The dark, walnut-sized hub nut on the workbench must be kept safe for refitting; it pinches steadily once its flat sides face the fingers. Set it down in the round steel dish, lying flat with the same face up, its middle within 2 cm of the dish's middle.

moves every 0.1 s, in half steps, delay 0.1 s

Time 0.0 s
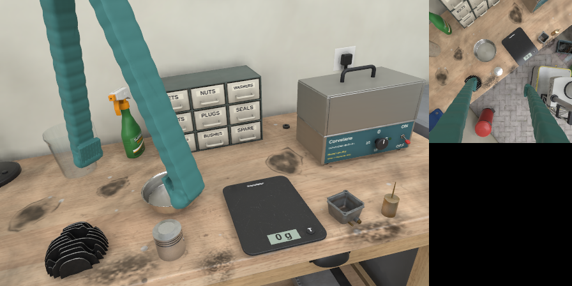C528 R463557338500600500582500442190e561475256

hold
R500494500
R500480500e500482500
R501462499e500464500
R501450499e500456500
R500452500e500458500
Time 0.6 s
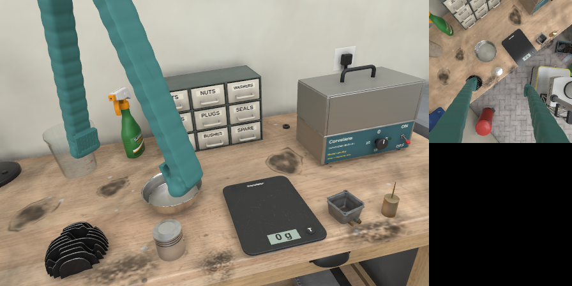C528 R464552338500600500582500442190e560471257

R500460500e500458500
R501472499e501460499
hold
hold
hold
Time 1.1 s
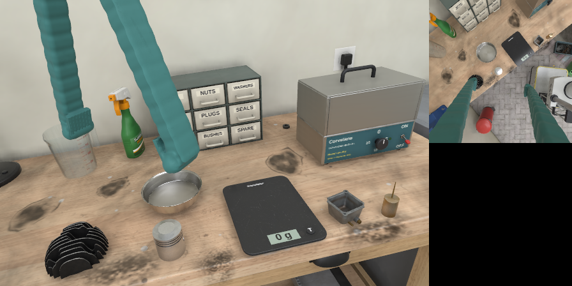C528 R464544338500600500582500442190e561461256

hold
hold
R513498515500498500460
R528498534501494499460
R543498554503490500460
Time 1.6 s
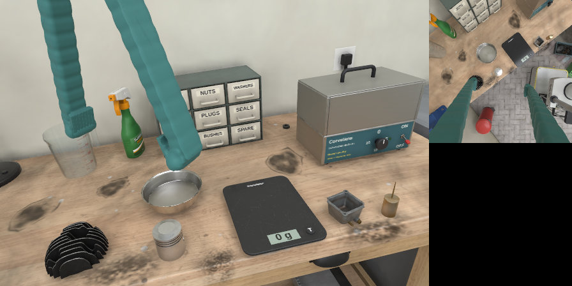C528 R464544339500600500582500443190e561462257

R552498565503488500500
R562496577503490500460
R565498583504490498460
R568498583506488497460
R566498584507488498460
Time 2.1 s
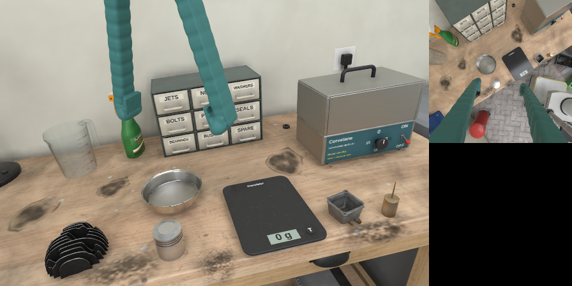C528 R480544360500600501588501452155e566462265

R565498586510488498460
R565496586510488498460
R564496584511488497460
R565498586511488497460
R564496584511488497460
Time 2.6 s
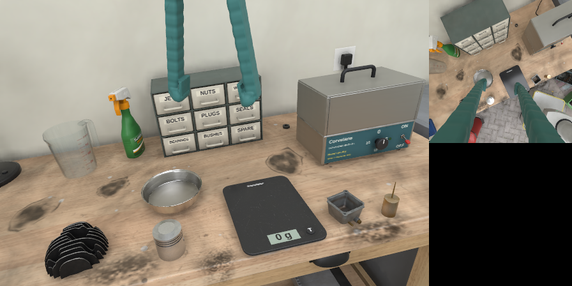C528 R496543381499600507592503462114e572464273

R564498587510488498460
R562496589510488498460
R562494589513490498460
R561494587513488498462
R561494587511488497500
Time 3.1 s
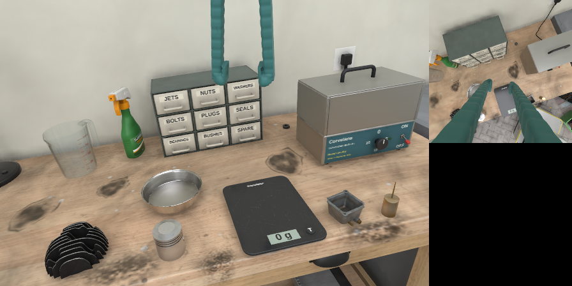C528 R514542407498599515596506474065e578466282

R561496590511490497500
R559494589511490497500
R561494587511488497500
R558500590511488497500
R558500590508488497500
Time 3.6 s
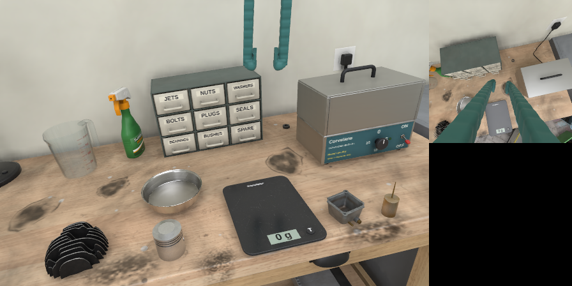C528 R530541431497598521599506486040e583471294

R558504587508490497500
R558518590507490496500
R557520586506492497500
R554536586504494498500
R552546582504496498500
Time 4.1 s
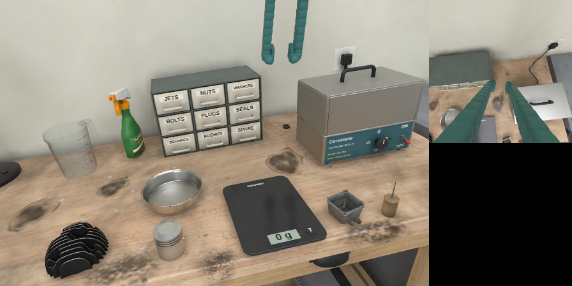C528 R545545455496597525600505495040e587483311

R545560572
R539574564503500497500
R528584549500500497500
R522596537494500497500
R515602528490500496500
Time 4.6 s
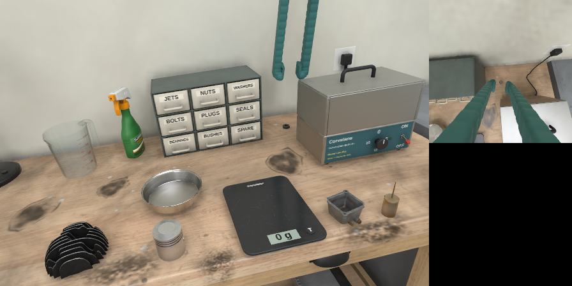C528 R555564472497597524600504497040e591495326

R509604522487500496500
R505602521489500498500
R503598520489500498500
R496582516491500497500
R491570513
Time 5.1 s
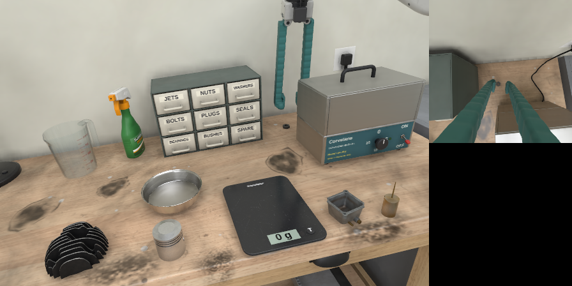C528 R557589478499599514600501497040e589513341

R488542507499500499500
R486526506
hold
R499502501
hold
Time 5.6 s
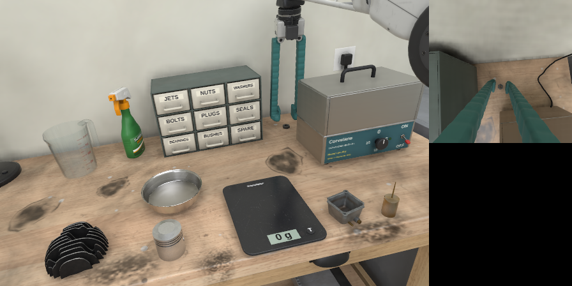C528 R554601480501599511600500497040e586521346

hold
hold
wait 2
R501514501
R502530504500498500500
R500534506
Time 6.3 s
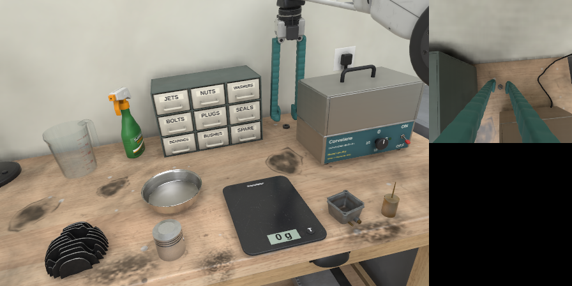C528 R555602480501599512600500497040e587521346

R500526503
R500518500
R500510500
R501504499
R501504499
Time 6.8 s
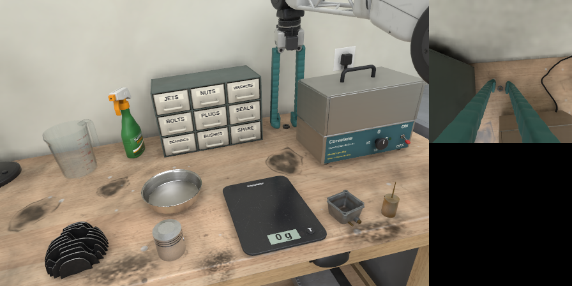C528 R555608481501599511600500498040e587520346

hold
hold
R501504499500498500490
R501504499500498500490
R501504499500500500490
R500504500
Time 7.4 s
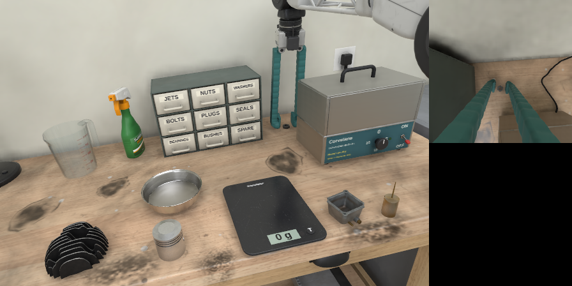C528 R555608481500599512600500498040e587519345

hold
R500504500500500500490
R500504500500500500490
R500504500500500500490
hold
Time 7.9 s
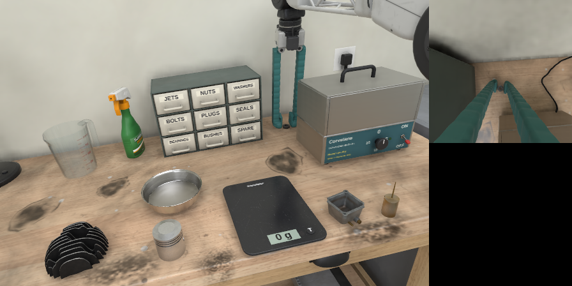C528 R555608481500599512600500498024e587520345

hold
hold
hold
R500504500500500500490
hold
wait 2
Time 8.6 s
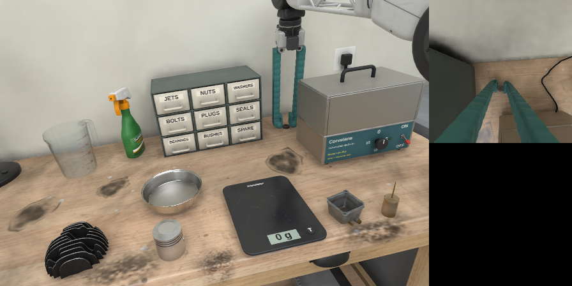C528 R555608481500599511600500498023e587520346

R501496499
R503482497
R507458493
R511438488
R514422483
R515408475503500500500
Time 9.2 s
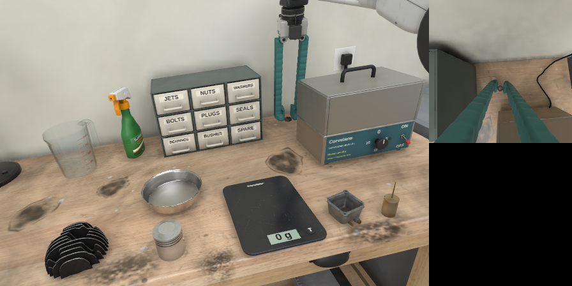C528 R556601480500599512600500498023e588518344

R510396471506500500500
R501390473509500503500
R491394475510500501500
R488394475510500501500
R481396471510500501500
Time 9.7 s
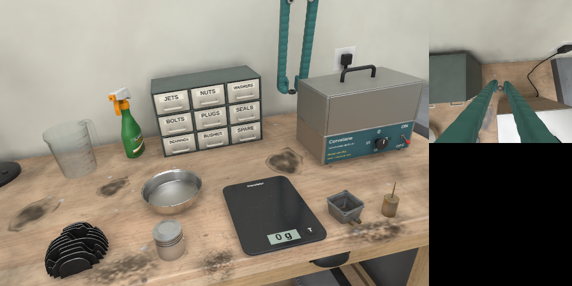C528 R556571472499598519600502498023e590505334

R473400464506500503500
R463410452
R453430439500500500500
R440450427
R432474420
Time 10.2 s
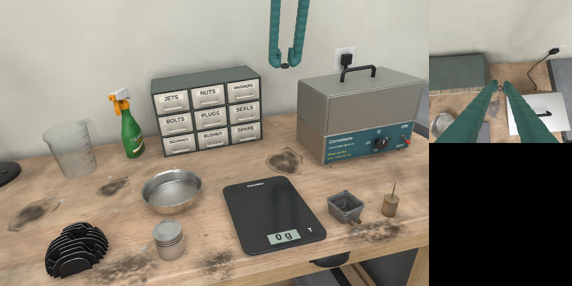C528 R547548460498597523600503498023e587493323

R427498420
R425512422496500502500
R424524426
R423534430493500502500
R423538433493500502500
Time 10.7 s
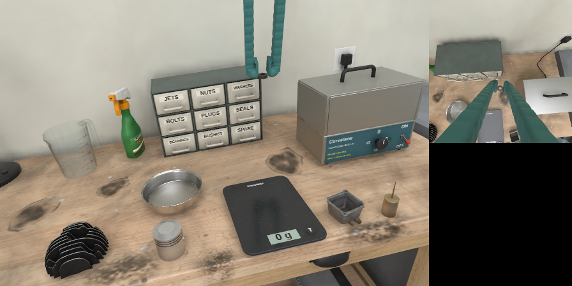C528 R527550439499597522600502498023e580479303

R422544437492500500500
R422546440492498500500
R420552445490498502500
R422554446490500502500
R422554446492500500500
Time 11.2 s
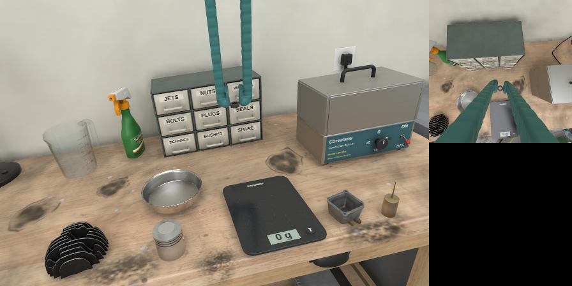C528 R506563423500599516600500498023e571477296

R422554449494500500500
R422554449496500502500
R422554446496500502500
R422552446
R419552446
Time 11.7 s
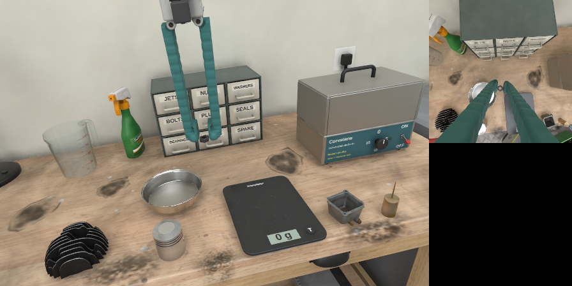C528 R487576410501599512600499498023e560479293

R418548445
R426544450
R442544459
R461540472
R481534485
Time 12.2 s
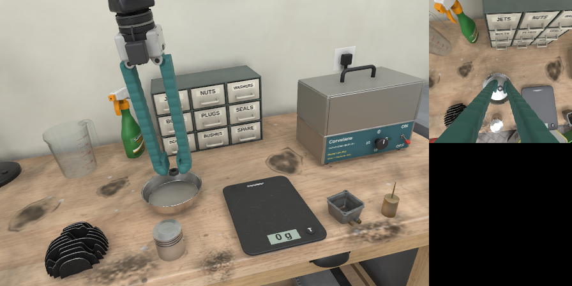C528 R466591396502599512600499498023e550481287

R493522493
hold
hold
hold
hold
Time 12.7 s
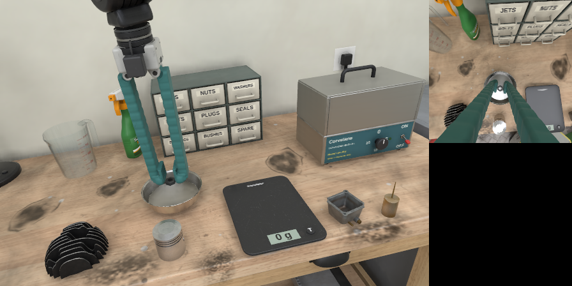C528 R464595394500599512600500498023e549481287

R500518500
R500536500
R501542501
R501530501
R501522499
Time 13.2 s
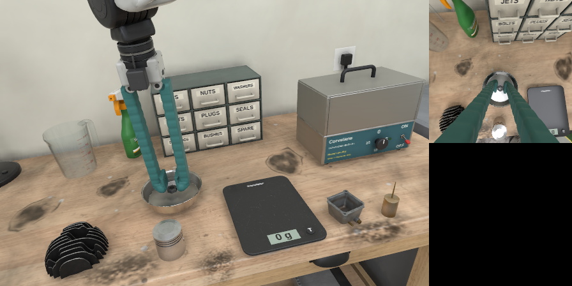C528 R464601394501599511600500498023e549482287

R501514499
hold
R500502500
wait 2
R501500499500500500515
hold
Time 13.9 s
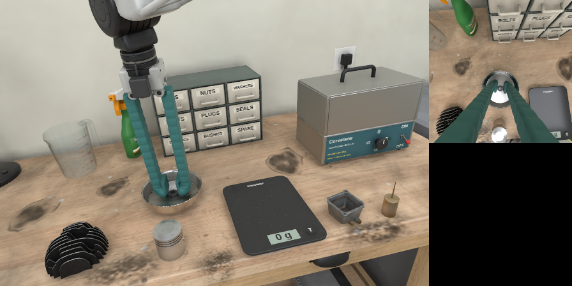C528 R464605395500599512600500498023e549482287

hold
hold
hold
hold
R500492500
